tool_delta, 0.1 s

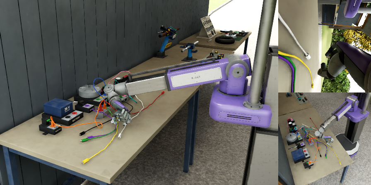R -93 736 1396, -25 58 -77, 93 -7 -35, 11, tips 17 27 104, 17 69 105, 6 36 86, -9 32 78, -18 32 70. Base. Camera 805, 0 37 93, 100 -1 0

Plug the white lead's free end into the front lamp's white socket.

R502500502500500500499t500501500i500499500m500500500r500499499l500500501 B500500500
